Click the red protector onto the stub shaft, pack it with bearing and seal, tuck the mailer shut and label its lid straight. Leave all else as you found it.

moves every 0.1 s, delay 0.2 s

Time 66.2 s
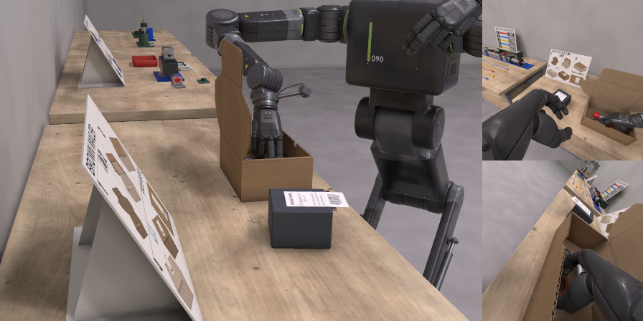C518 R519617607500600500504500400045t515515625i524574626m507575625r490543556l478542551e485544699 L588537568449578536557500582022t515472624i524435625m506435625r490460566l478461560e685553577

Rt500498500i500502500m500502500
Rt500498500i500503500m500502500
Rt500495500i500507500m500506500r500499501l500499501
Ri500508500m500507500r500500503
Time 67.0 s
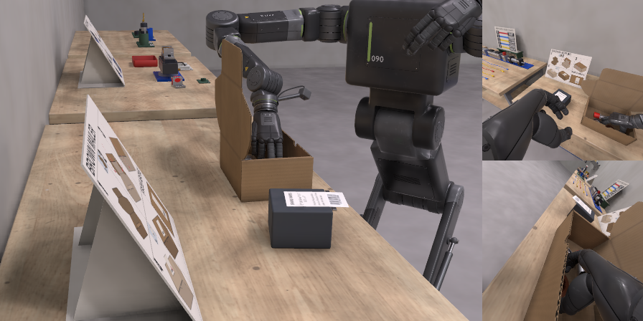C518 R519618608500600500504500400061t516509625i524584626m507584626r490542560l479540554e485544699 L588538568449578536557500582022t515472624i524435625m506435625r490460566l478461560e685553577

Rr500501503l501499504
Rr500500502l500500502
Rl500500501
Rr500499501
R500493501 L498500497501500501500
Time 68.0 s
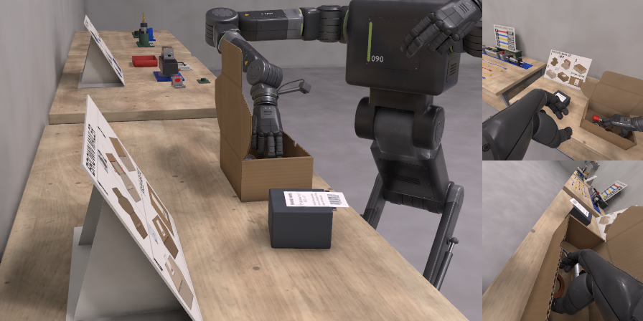C518 R519612608500600500504500400061t515509625i524585626m507584626r490540566l479539560e485542700 L585538564445574539558500582022t515472624i524435625m506435625r490460566l478461560e684556577

R504451498499501497500t500504500i499495500m500494500 L478509461509499513500
R506450495499502494500t500510500i499489500m500488500 L480508465508499513500
R510448492498504491500t500510500i500488500m500488500e503480499 L484506471506499511500
R512448489497505488500t500510500i500488500m500487500 L489504480504500508500
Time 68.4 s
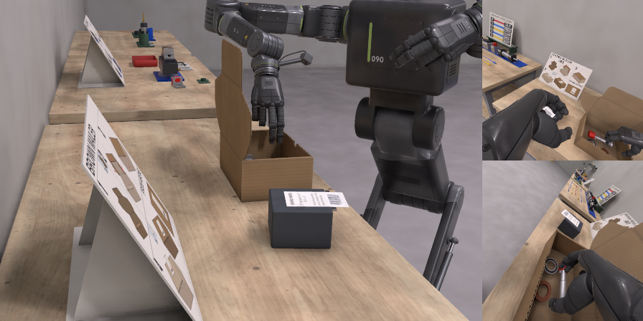C518 R519594607502600499504499400059t515510625i524584626m507583626r490540566l479539560e485533703 L576542549434558547558499582022t515472624i524435625m506435625r490460566l478461560e676563576

R513446485496506486500t500510500i500494500m500494500 L493502488502500505500
R510447483496506484500t500509500i500494500m500495500
R505447480496506484500t500503499i500496499m499496499 L499499500
R500449478496507483500t500502500i500497500m500498500e504492490
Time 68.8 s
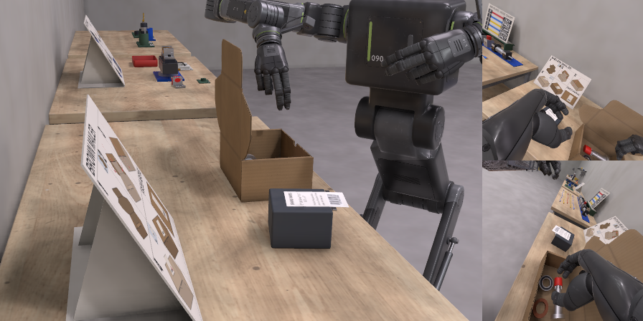C518 R524573602517598495497495400031t515522625i524569626m507568626r490540566l479539560e486526702 L570544539428547551558500582022t515472624i524435625m506435625r490460566l478461560e670566576

R495450475495507483500t500502500i500499500e505492487
R491452474495507483500t500502500m500501500e505494486
R486454475495507484500
R480455477495507483500
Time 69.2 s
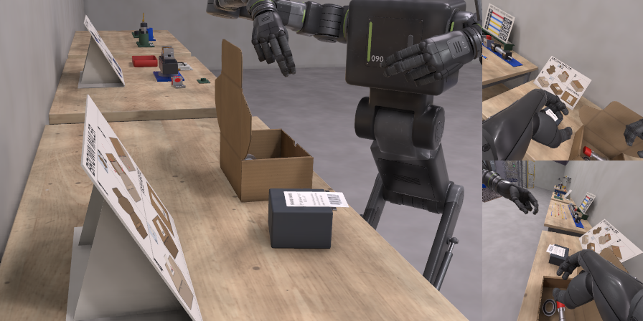C518 R525552592538591486486491401023t515527625i524565626m507565626r490540566l479539560e488523698 L570544539427546551557500582022t515472624i524435625m506435625r490460566l478461560e669566576

R475457480495507483500
R472460483495507484500
R475468487496506486500
R481476491497504490500
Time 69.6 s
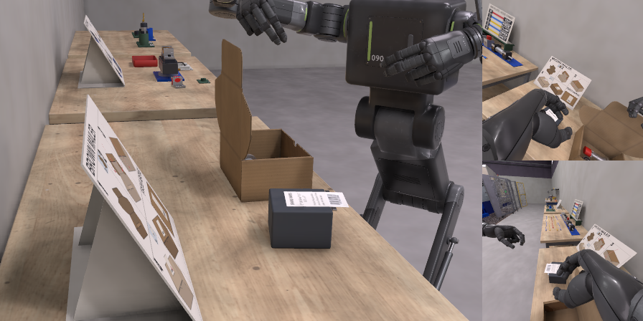C518 R518533582556579476474489404022t515528624i524565626m506566625r490540566l479539560e489522692 L570544539427546551557500582022t515472624i524435625m506435625r490460566l478461560e670566576

R489486495498503494500
R496493499
hold
hold
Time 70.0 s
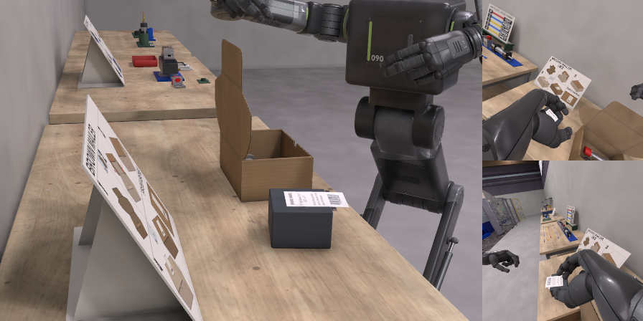C518 R510523577566569469467489406022t515528624i524565626m506566625r490540566l479539560e490522688 L570544539427546551557500582022t515472624i524435625m506435625r490460566l478461560e670566576

hold
B500501499
B499504494
B498510484
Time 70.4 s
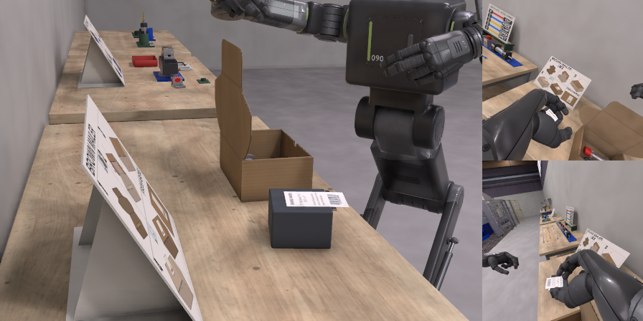C518 R510522577566568468466489407022t515528624i524565626m506566625r490540566l479539560e490523689 L570544539427546551557500582022t515472624i524435625m506435625r490460566l478461560e670566576

R502498501 B497517471
R503498500500500500500 B497523460
B496530449
R503499499 B496535441
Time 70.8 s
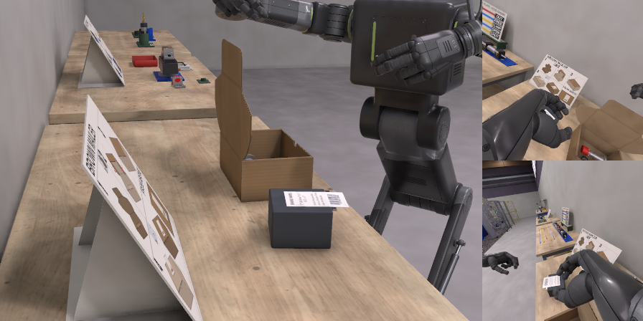C518 R507523582564568464460489409022t515528624i524565626m506566625r490540566l479539560e494523693 L565544540431547555562500578022t515472624i524435625m506435625r490460566l478461560e668566572

B495539435
B495542430
B495545424
B495545423
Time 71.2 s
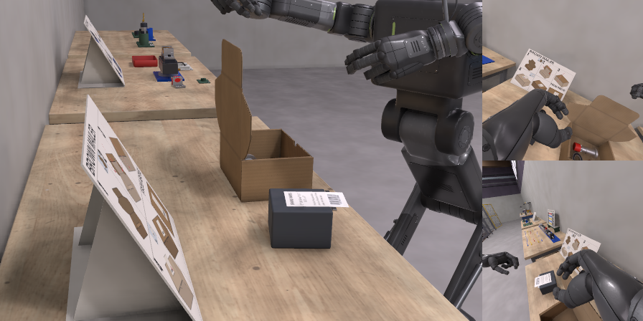C518 R504522595556568453444489418022t515528624i524565626m506566625r490540566l479539560e510523706 L552544544442546567576500565022t515472624i524435625m506435625r490460566l478461560e660566557

B495546422
B496544426
B496541431
B495538436
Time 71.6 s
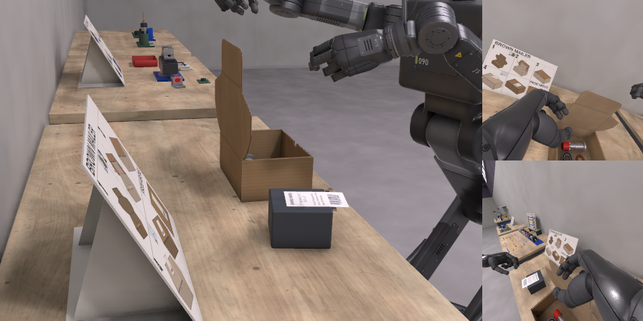C518 R502522613543568441426489433022t515528624i524565626m506566625r490540566l479539560e534523719 L538544552460546579589500546022t515472624i524435625m506435625r490460566l478461560e645566540

B496533443
B496527453
B497521464
B498515475
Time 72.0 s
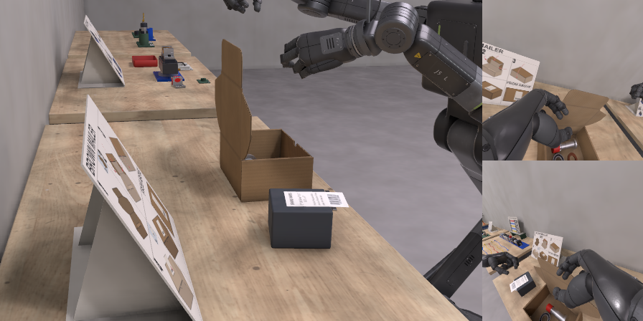C518 R504522627532568434415489448022t515528624i524565626m506566625r490540566l479539560e555523726 L527544560475546585596500528022t515472624i524435625m506435625r490460566l478461560e629566528

B499508486
hold
hold
hold
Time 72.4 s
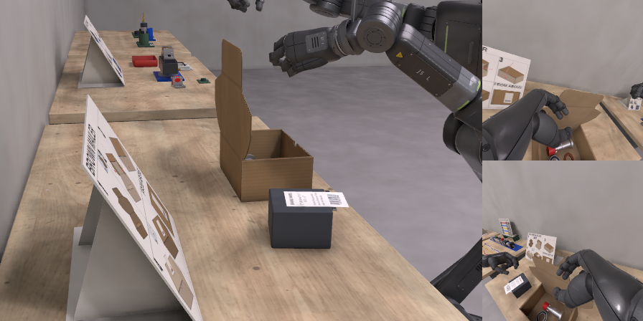C518 R505522632527568432412489454022t515528624i524565626m506566625r490540566l479539560e565523728 L523544563481546587598500522022t515472624i524435625m506435625r490460566l478461560e622566524

hold
hold
hold
hold
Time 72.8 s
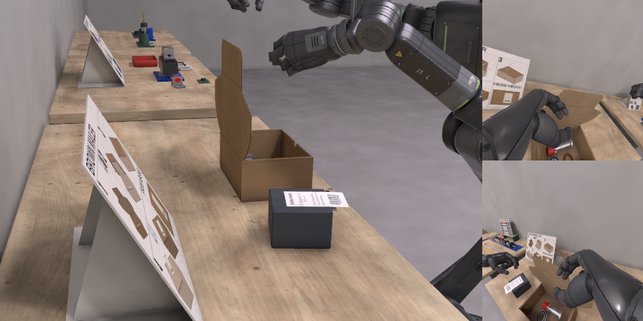C518 R505522632527568432412489454022t515528624i524565626m506566625r490540566l479539560e565523728 L524544564480546586598500522022t515472624i524435625m506435625r490460566l478461560e623566524

hold
R495504506497502498500 L493499496503500501500
R489510512494503496500 L485500490506500502500
R482517516490505494500 L473504486510500503500
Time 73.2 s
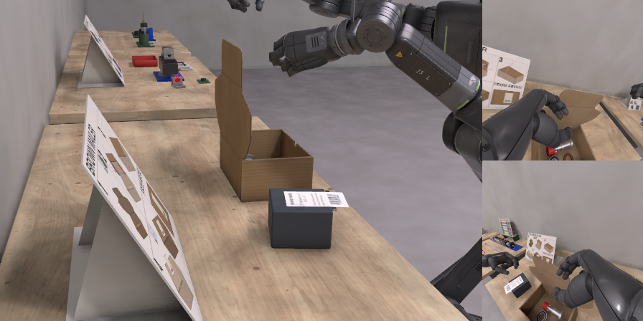C518 R505522632527568432412489454022t515528624i524565626m506566625r490540566l479539560e565523728 L523544564480546587598500522022t515472624i524435625m506435625r490460566l478461560e623566524

R478522515488506492500 L465507485514500503500
R475529509487506492500 L461510489515500503500
R475533500486506492500 L463510495513500503500
R480532488486506492500 L472507503508500502500
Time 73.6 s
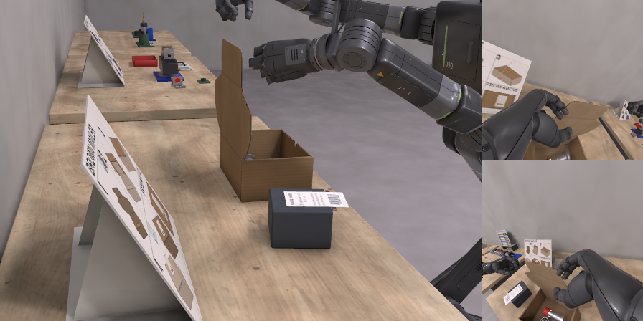C518 R497530637527555421408491462022t515528624i524565626m506566625r490540566l479539560e565530731 L511545558479531593598500522022t515472624i524435625m506435625r490460566l478461560e616567530

R486528480486507491500 L483502506
R492523474487507491500e496522485 L493499505501499501500
R495519473488507492500e497519485 L499499502
R497515477490505494500e497517485
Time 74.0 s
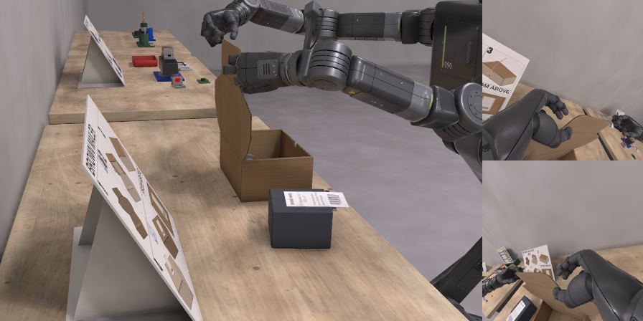C518 R488542632525535410404496471022t515528624i524565626m506566625r490540566l479539560e563543727 L501548559479521596598499521022t515472624i524435625m506435625r490460566l478461560e606565538

R497511484492504496500
R498505492
R500501498499501499500
hold
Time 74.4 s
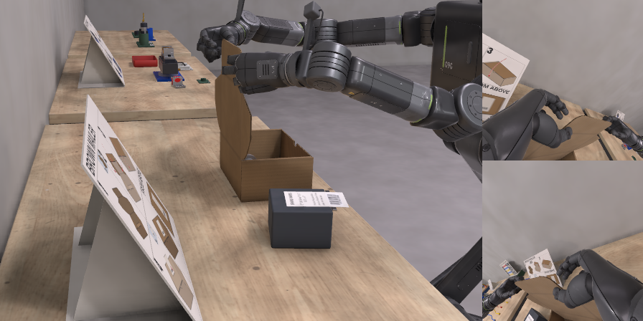C518 R486547623521521405402500478022t515528624i524565626m506566625r490540566l479539560e562550722 L500548559479521595598500522022t515472624i524435625m506435625r490460566l478461560e606566539

hold
hold
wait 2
R504499492t500503500i500497500m500497500 L499498509t500497500i500502500m500502500
R506499484t500504499i500498499m500498499 L497498517t500496499i500501500m500501500l501500499
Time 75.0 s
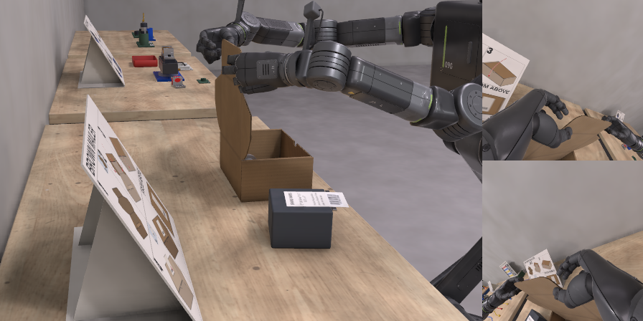C518 R486547623521521405402500478022t515528624i524565626m506566625r490540566l479539560e562550721 L500548559479521595598500522022t515472624i524435625m506435625r490460566l478461560e606566539

R507499481t500509498i499495499m500496499r500501498l500500498 L496499521t500491498i499504499m500503499r500500498l501500498
R505498484t500501500i500499500m500499500r499500500l500499500 L497499518t500499500i499500500m501500500r499500500l501500500
R504499490t500505499i500497500m500498500r500500499l500500499 L499499512t500495499i500502499m500502499r500500499l500500499
Rt500496501i500502501m500501501r500500501l500500501 Lt500503501i501500501m500501501r500500501l500500501
